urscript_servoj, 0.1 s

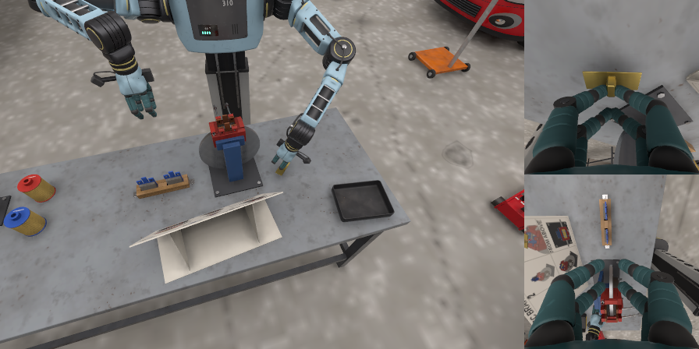R joints 126 51 -115 104 -68 88 39, 463 -224 376, 0 0 -100, -99 -16 0, 18, tips 19 -17 131, 19 17 131, -19 17 131, -19 -17 131. L joints 62 43 -90 79 -88 68 -4, 459 191 63, -19 -25 -95, 80 -60 0, 5, tips 19 10 129, 19 -11 130, -19 -4 130, -19 5 130. Torso joints 767. Base. Camera 1059 50 883, -55 6 -83, 10 99 1
servoj([2.1908, 0.8874, -2.0143, 1.8153, -1.1951, 1.5307, 0.6758]) # right
rq_move(215) # right
set_thumb([0.019, -0.017, 0.131]) # right
set_index([0.019, 0.017, 0.131]) # right
set_middle([-0.019, 0.017, 0.131]) # right
set_ring([-0.019, -0.017, 0.131]) # right
servoj([1.0893, 0.7530, -1.5671, 1.3858, -1.5298, 1.1934, -0.0758]) # left
rq_move(244) # left
set_thumb([0.019, 0.010, 0.129]) # left
set_index([0.019, -0.011, 0.130]) # left
set_middle([-0.019, -0.004, 0.130]) # left
set_ring([-0.019, 0.005, 0.130]) # left
set_torso([0.767])
set_base([0.000, 0.000, 0.0000])

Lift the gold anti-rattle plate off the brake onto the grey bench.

set_thumb([0.019, -0.017, 0.130]) # right
servoj([1.0373, 0.7266, -1.5768, 1.3239, -1.5458, 1.1288, -0.0890]) # left
rq_move(255) # left
set_thumb([0.019, -0.018, 0.112]) # left
set_index([0.019, 0.031, 0.095]) # left
set_middle([-0.019, 0.035, 0.093]) # left
set_ring([-0.019, -0.034, 0.094]) # left
set_base([0.000, 0.000, -0.0002])
